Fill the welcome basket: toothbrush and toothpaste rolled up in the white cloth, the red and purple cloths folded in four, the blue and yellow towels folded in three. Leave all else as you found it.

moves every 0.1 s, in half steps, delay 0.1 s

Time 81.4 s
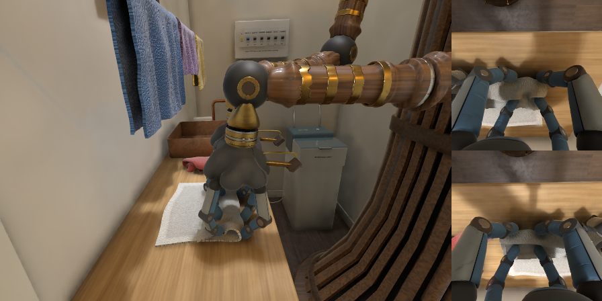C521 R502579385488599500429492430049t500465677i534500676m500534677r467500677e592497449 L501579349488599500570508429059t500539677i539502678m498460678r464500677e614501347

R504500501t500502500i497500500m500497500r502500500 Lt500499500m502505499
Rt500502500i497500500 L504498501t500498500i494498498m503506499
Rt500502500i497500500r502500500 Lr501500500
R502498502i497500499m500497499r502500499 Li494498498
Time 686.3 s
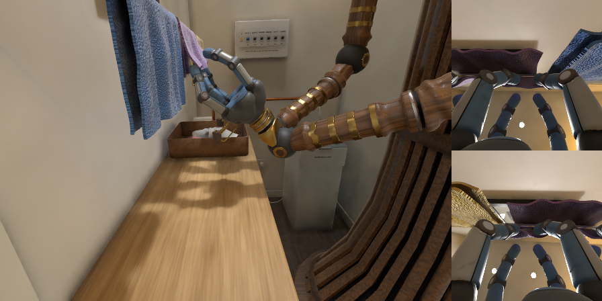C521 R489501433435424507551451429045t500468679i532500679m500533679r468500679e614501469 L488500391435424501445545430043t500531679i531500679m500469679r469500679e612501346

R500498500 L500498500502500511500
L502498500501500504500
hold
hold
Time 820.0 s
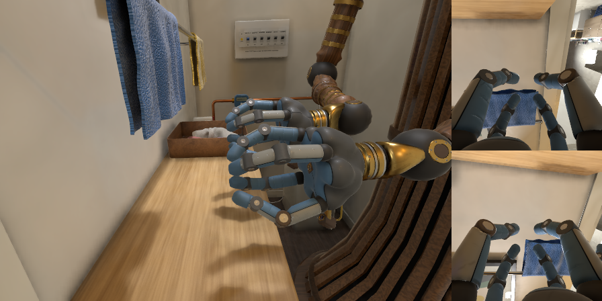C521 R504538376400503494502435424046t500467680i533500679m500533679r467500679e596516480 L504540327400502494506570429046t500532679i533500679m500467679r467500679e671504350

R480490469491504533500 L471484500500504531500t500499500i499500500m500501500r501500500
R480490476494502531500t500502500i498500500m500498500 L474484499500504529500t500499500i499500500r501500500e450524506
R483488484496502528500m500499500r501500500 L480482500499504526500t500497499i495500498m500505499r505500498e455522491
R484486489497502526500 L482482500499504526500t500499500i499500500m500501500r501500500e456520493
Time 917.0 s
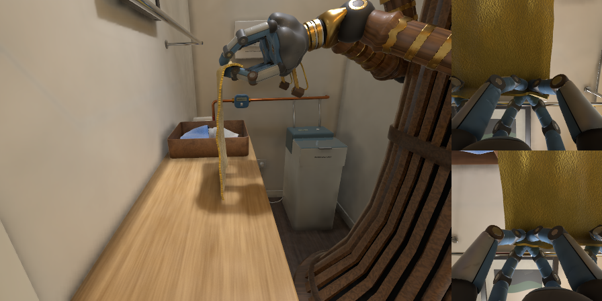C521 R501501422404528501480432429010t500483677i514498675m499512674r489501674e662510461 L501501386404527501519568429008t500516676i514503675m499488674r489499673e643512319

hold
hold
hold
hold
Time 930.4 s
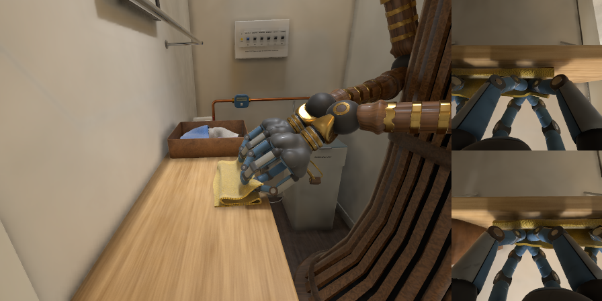C521 R512574418419559501458443429009t500484678i514499676m499513676r489502674e661510461 L512574382419559501541557429008t500516676i514503675m500488674r489499673e650511321

R496500501 L496500501
hold
R502498500 L502498500
R502496500 L502496500
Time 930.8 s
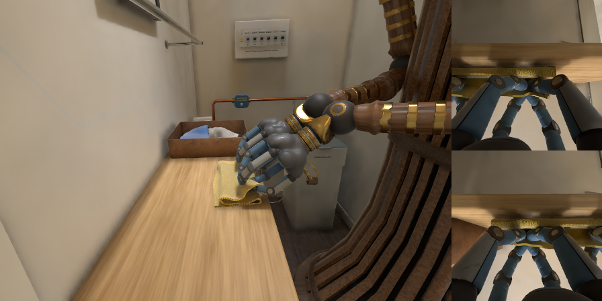C521 R512574419419559501458443429009t500484678i514499676m499513676r489502674e660510461 L511574383419559501541557429008t500516676i514503675m500488674r489499673e650511322

R502496500t500508496i492501496m501493496r505498498
R502496500t500500499i500501500m501502500r496498502 L502496500
R502496500t500496501i506501503m501508503r491499505 L502496500t500496498i494497497m500504498r503501499
R502496500t500496500i507501503m501508503r489499504 L502494500t500503501i503497501m500495502r494501503
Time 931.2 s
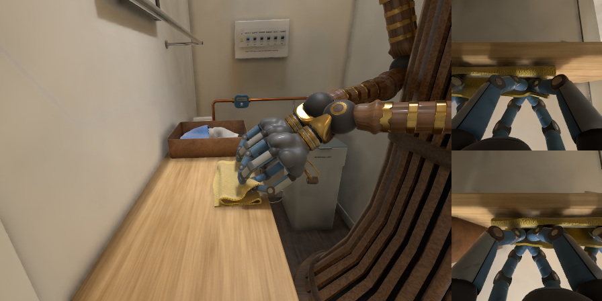C521 R512574418419559501458443429012t500482678i515499676m499514676r487501675e661510461 L511574383419559501541557429009t500516676i514503675m500488674r489499673e650511322

R502494502t500493501i510501503m501510503r488499504 Lt500507502i509497503m500489504r488501505
Rt500497500i504500501m500504501r495499501 L500496500t500508502i510498504m500489504r487501505
R502496500t500495500i505500500m500506500r495500500 L500494500t500508502i511499503m500489503r488501503
R502494500t500498500i502500500m500502500r498500500 L502494502t500504501i505500501m500495501r494500501
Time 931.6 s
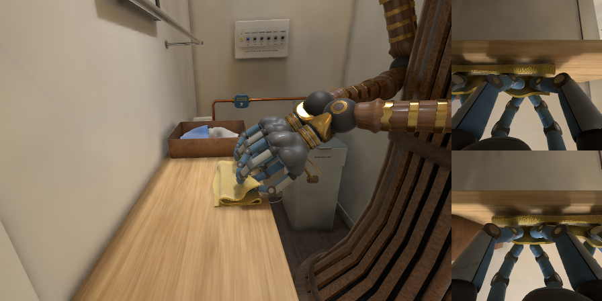C521 R512573419419559501458443429028t500476679i524500679m500524679r476500679e661510461 L511572382419559501541557429029t500525679i524500679m500476679r476500678e650511321

R502494500t500494500i506500500m500506500r495500500 L504496503t500505500i506500500m500494500r494500500
R504494501t500498500i503500500m500503500r497500500 L504494501t500502500i502500500m500498500r498500500
R506494499t500494500i506500500m500506500r494500500 L506492499t500505500i505500500m500495500r495500500
R508494500t500498500i503500500m500503500r497500500 L508492500t500503500i503500500r497500500
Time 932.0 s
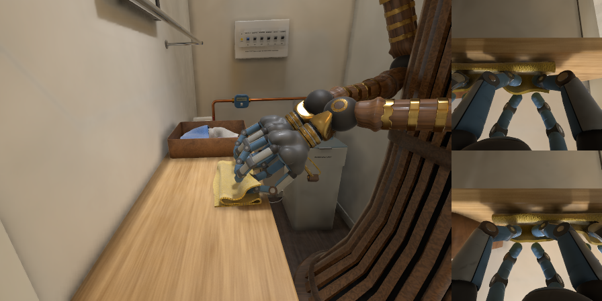C521 R512572418419559501458443429038t500471679i529500679m500529679r471500679e662510462 L512571382419559501541557429038t500529679i529500679m500471679r471500678e651510321

R508494502t500494500i506500500m500506500r494500500 L510494502t500506500i506500500m500494500r494500500
R510494502t500498500i503500500m500503500r497500500 L510496502t500502500i503500500m500497500r497500500
R514494501t500495500i505500500m500505500r495500500 L514496501t500504500i505500500m500495500r495500500
R518496500t500498500i503500500m500503500r497500500 L518494502
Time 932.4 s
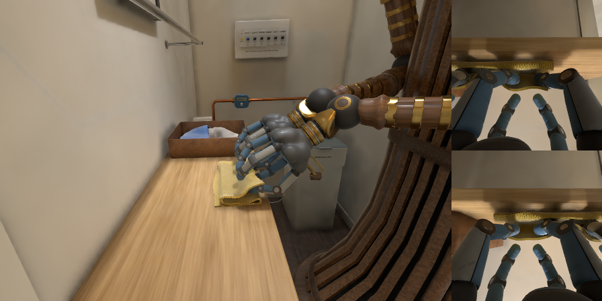C521 R514571419419559501458443429047t500467679i533500679m500533679r467500679e664509462 L514571382419559501541557429047t500533679i533500679m500467679r467500678e652510320

R524496501t500496500i504500500m500504500r496500500 L522494500t500504500i504500500m500496500r496500500
R527496499e518492514 L527496499
R529496500t500496500i504500500m500504500r496500500e514494521 L529496500t500504500i504500500m500497500r496500500
R528498502e515494517 L528498502m500497500
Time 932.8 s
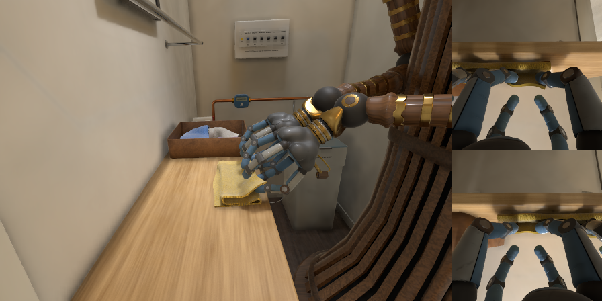C521 R519570418419559501458443429055t500463679i537500679m500537679r463500679e668507464 L519570382419559501541557429055t500538679i537500679m500463679r463500678e656508318

R528500502t500496500i504500500m500504500r496500500e518492512 L528500502t500504500i504500500m500496500r496500500
R528502502e515492515 L529502500
R531504500t500496500i504500500m500504500r496500500e515490517 L531504498t500503500i504500500m500496500r496500500
R531506500e513492519 L531504500t500503500
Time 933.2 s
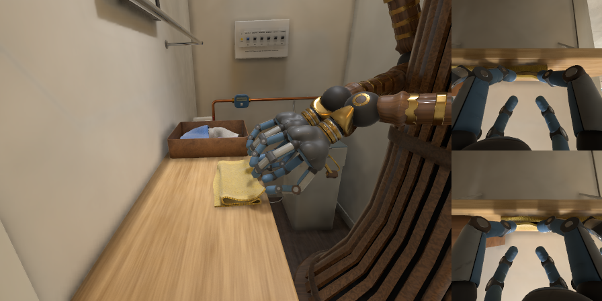C521 R525570418419559501458443429064t500458679i541500679m500541679r459500679e671505468 L525570382419559501541557429064t500542679i542500679m500459679r459500678e660505316

R524506501t500497500i504500500m500504500r496500500e509494514 L524506501t500504500i504500500m500496500r496500500
R516506501t500498500e509494506 L516508499
R510510502t500496500i504500500m500504500r496500500e506496499 L511510498t500504500i504500500m500496500r496500500
R506514501t500497500e503500496 L504512499
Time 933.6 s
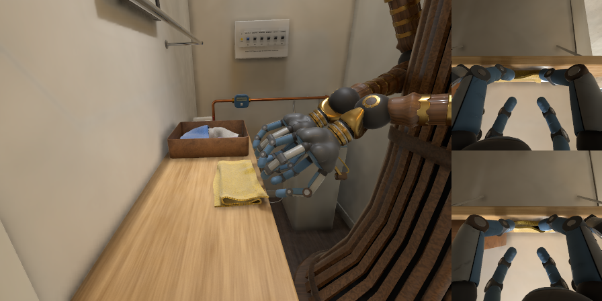C521 R530571418419559501458443429071t500455679i545500679m500545679r455500679e673504470 L530571382419559501541557429072t500546679i546500679m500455679r454500678e663504315

R502516500t500495500i505500500m500505500r495500500e499500496 L502516500t500504500i505500500m500495500r495500500
R502518500500500502500t500498500i503500500m500503500r497500500e498500498 L500518500500502502500i503500500m500497500r497500500
R502520502t500495500i505500500m500505500r495500500e495502503 L502520500t500504500i505500500m500495500r495500500
R501520504t500498500i503500500m500502500r497500500e492506509 L502520498i503500500m500497500r497500500
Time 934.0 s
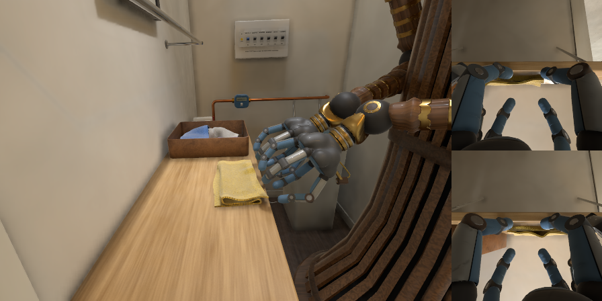C521 R531575418419558501458443430080t500450679i550500679m500550679r450500679e673504469 L530575381419558501540557429081t500550679i550500679m500450679r450500678e663504316

R502516502500500502500t500495500i505500500m500505500r495500500e493504507 L502518500502500500500t500505500i505500500m500495500r495500500
R502514502 L500512500
L500506500500500502500
hold
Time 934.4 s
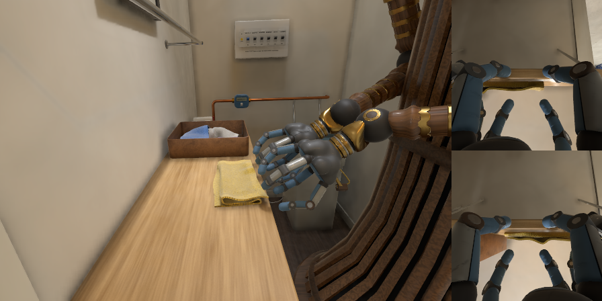C521 R531579419418557501459442430090t500445679i555500679m500555679r445500679e672505470 L530579381418558502540558429091t500555679i555500679m500445679r445500679e663504317

R500500500
hold
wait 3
R498500500
L498500500
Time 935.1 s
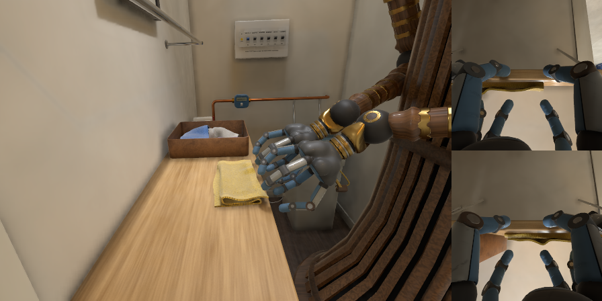C521 R531579419418557501459442430091t500445679i555500679m500555679r445500679e672505470 L530579381418557501539558429092t500556679i556500679m500445679r444500679e663504317

hold
L500500502
hold
R500500502t500497500i503500500m500503500r497500500 Lt500502500i503500500m500497500r497500500
R500504502 L500504502
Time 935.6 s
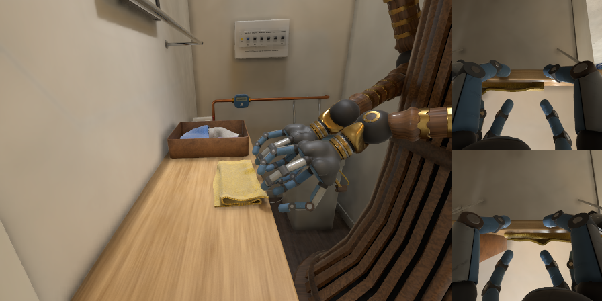C521 R531579419418557501459442430092t500444679i556500679m500556679r444500679e672505470 L530579381418557501539558429093t500556679i556500679m500444679r444500679e663505317

R500508502t500495500i505500500m500505500r495500500 L500508502t500505500i505500500m500495500r495500500
R498510502500500502500 L500510502
R498510502t500496500i505500500m500505500r495500500 L500510502500498502500t500505500i504500500m500495500r495500500
R498510500500500502500t500497500 L498510502i503500500
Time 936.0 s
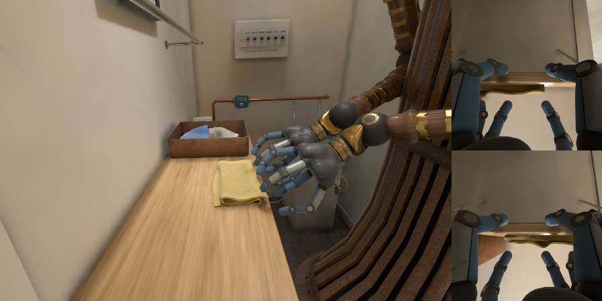C521 R530581419417556501459442430104t500438679i562500679m500562679r438500679e671505470 L530581382417556501539559429104t500562679i561500679m500438679r438500679e662505318

R498508500t500496500i505500500m500505500r495500500 L498510502t500504500i505500500m500495500r495500500
R498508502t500496500 L496508501t500503500
R496506501t500495500i505500500m500505500r495500500 L496506501t500505500i505500500m500495500r495500500
R494504501 L496504501i504500500
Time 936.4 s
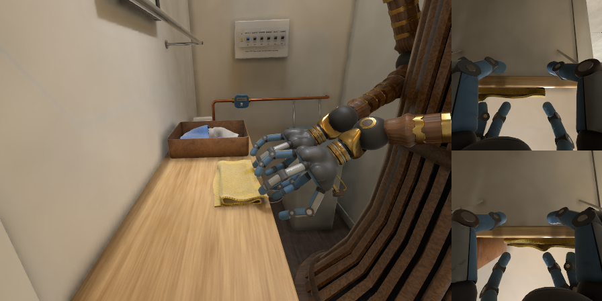C521 R529583419417556501460441430112t500434679i566500679m500566679r434500679e670506469 L529583382417556501539559429112t500566679i565500679m500434679r434500679e661506319

R492502500t500496500i505500500m500505500r495500500 L494502501t500505500i505500500m500495500r495500500
R492502500t500497500i505500500 L489502502i506500500
R486502499i505501500m500503500 L485502503
R478504500i504501499 L477504502i504500500m501498500
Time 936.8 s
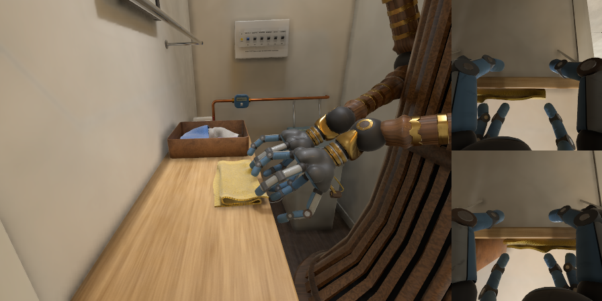C521 R527583419417556501460441430120t500430679i570499679m500570679r430500679e668507469 L527584382417556501539559429121t500571679i571501679m499430679r430500679e660507320

R474506499m500502500 L473506503i503499500
R474508499 L473508503m501498500
R482512498 L481510502
R492516498m501501500 L491514502i501498500
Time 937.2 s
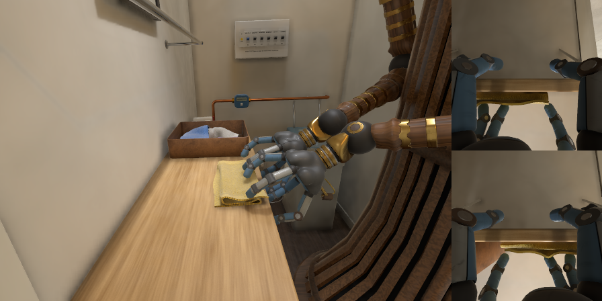C521 R521586419417556500460441430122t500430679i572499678m499571679r430500679e664509468 L521586382417556501539558429122t500571679i572501679m500429679r430500679e656509321

R498518498i501502500 L500516502i500498500
R502516498 L502516502
R502510498 L501512504i500498500
hold
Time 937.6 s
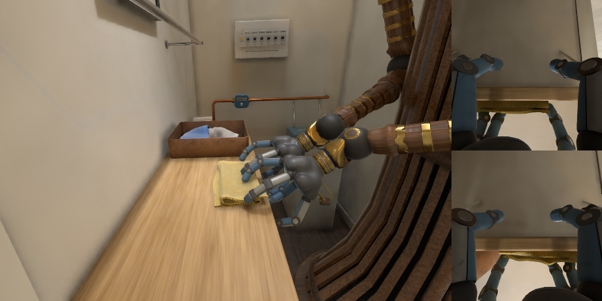C521 R521589419417556500460441430122t500430679i571500679m500571679r430500679e662509467 L521589382417556501539559429122t500571679i572500679m500429679r429500679e655509323

R504500499 L504500503i500498500
R509500498500502500500 L508500502i500499500
R515500497 L516500503
R523500498 L524498503i500499500
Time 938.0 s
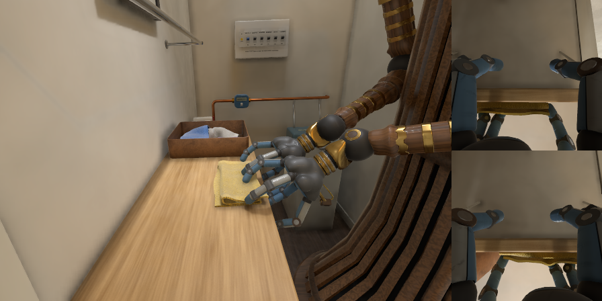C521 R523589419417556501460441430122t500430679i571500679m500572679r429500679e663509467 L522589382417556501539559429123t500571679i571500679m500428679r429500679e656509322

R529498498i501501500m501499499 L528498504m501501499e512494490
R533500499r500500499 L532500502m501501500
R533500497 L532500502m501501500
R531500498i500500501m501500500 L530498504i501499499m501501500
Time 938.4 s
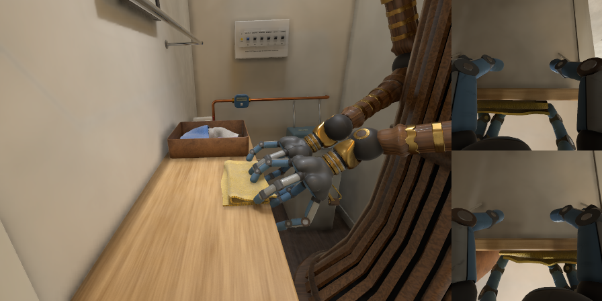C521 R529589419417556501460441430121t500430679i571500679m500571678r429500678e668507468 L529589382417556501539559429123t500571679i570500679m500428679r429500679e660507320

R525500497r500499500 L524498503
R519500498e506496511 L518500504
R511500498i500501500m502499501e499498514 L512500502m501501500
R504498499
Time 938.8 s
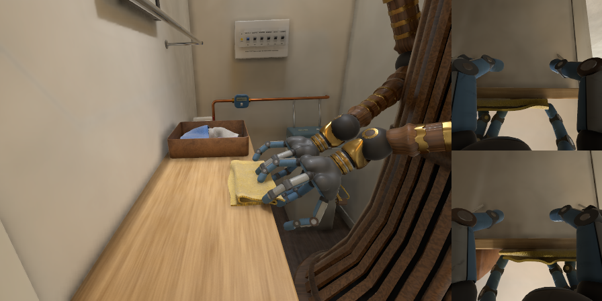C521 R533589419417556500460441430122t500430679i571500680m500571679r429500678e670506470 L533589382417556501539559429122t500571679i570500678m500429679r429500679e662506319

R500494500t500502500i498501499m501497500r503500500 L499496504t500498500i497500500m501503500r503500500
R496488499t500505500i493500499m500492499r508500500 L495486503t500494500i492500500m500508500r508500500
R492480498t500501500i499500499m500499499r501500500 L491480502t500499500i499500500m500501500r501500500
R490476498t500505500i494500500m500494500r507500500 L489476502t500495500i494500500m500507500r507500500
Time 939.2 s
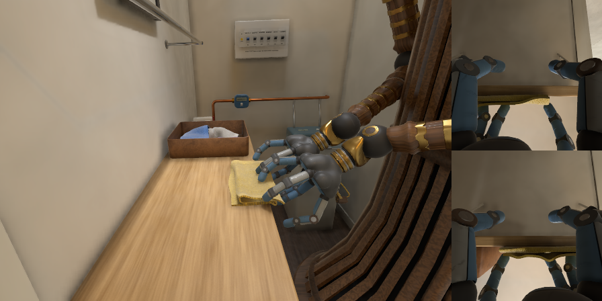C521 R532587419417556501460441430114t500433679i566499679m500566678r433500678e670506470 L532587382418557501539559429114t500567679i565500678m500434679r434500679e662505319

R492480498t500499500i502501500m500502500r499500500 L490480500t500501500i503500500m500498500r499500500
Rt500499500
Ri504501500 Lt500502500i505499500r497500500
R500500500i503501500
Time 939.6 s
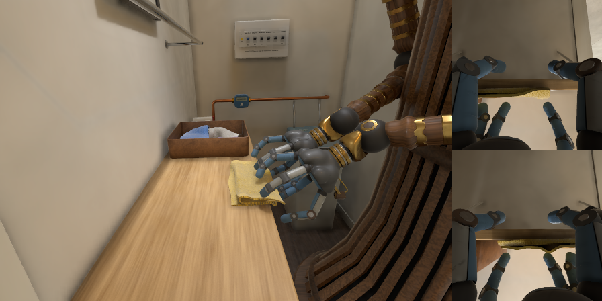C521 R531584419417556501460441430115t500432679i568500679m500567678r433500678e670506471 L531584382418557501539558429116t500568679i568500679m500433679r433500679e662505319

Li503499501
R498500500t500502500i497501500m500497500r503500500 L498498502t500498500i498499500m500503500r503500500
R492500500t500506499i491500499m500491499r509500499 L491498502500500502500t500494499i491500499m500509499r509500499
R488502500500500502500t500501500i499500500m500500501r500500501 L487500504t500496500i496500500m500503500r503500500
R484502501t500505500i494500500m500494500r506500500 L484500501500498502500t500496500i495500500m500506500r505500500
R485500501t500502501i499500501m500499501r501500501 L486500499499498504500t500499501i499500501m500500501r500500501
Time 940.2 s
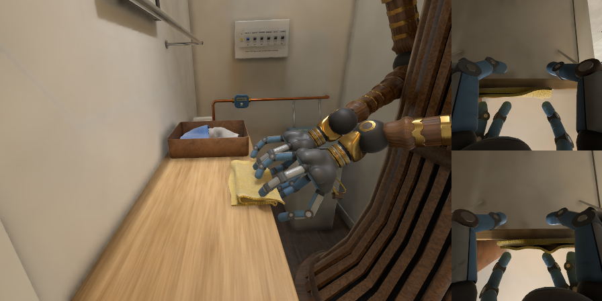C521 R529584419417555501460441430108t500436678i563500678m500563679r437500679e668507470 L528584382417556501538559429106t500563679i563500679m500438679r438500678e660506320

R488500500502502502500t500503500i495500500m500495500r505500500 L490500500t500497500i495500500m500505500r505500500
R494500501t500507499i489500498m500490498r511500498 L496500501500500502500t500498500i498500500m500502500r502500500
R498498500500500502500t500502500i498500500m500498500r502500500 L498498500t500497499i495500499m500505499r504500499
R502498500t500505499i494500499m500494499r506500499 Lt500493499i490500498m500510498r509500499
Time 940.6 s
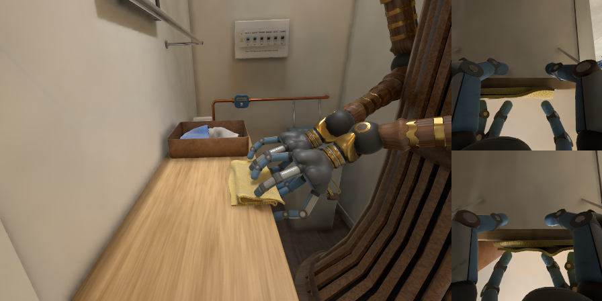C521 R526584419416554501461441430093t500442678i555500678m500555678r445500678e667507469 L526584382416554500538559429099t500560679i559500679m500442679r442500678e660507321

R504498501t500501501i502500501m500501501r499500501 L502498500500500502500t500496500i497500500m500502500r502500500
R504496501t500504501i498500501m500498501r502500501 L504496501t500497500i497500500m500504500r504500500
R504496501500500502500t500501500i497500500m500498500r502500500 L504496501t500500501i500500501m500499501r500500501
R502496500t500506498i490500498m500491498r510500498 L504496501t500496501i497500501m500503501r503500501
